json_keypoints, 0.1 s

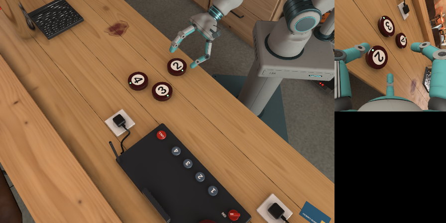R 174 -459 86, 54 -61 -58, -46 -79 40, 114, tips 0 -67 179, 58 33 178, -58 33 178. Camera 896 -460 926, -48 -3 -88, -8 100 0
{"arm": {"points": [108.9, -385.8, 156.2, 204.3, -405.6, 59.2, 142.8, -512.1, 113.5], "thumb": [0.0, -66.7, 178.7], "index": [58.3, 33.4, 178.4], "middle": [-58.3, 33.2, 178.5]}}

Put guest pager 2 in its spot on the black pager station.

{"arm": {"points": [108.0, -386.2, 156.4, 203.3, -405.2, 58.9, 141.7, -512.5, 113.2], "thumb": [0.0, -67.0, 178.7], "index": [58.7, 33.5, 178.4], "middle": [-58.0, 33.8, 178.3]}}
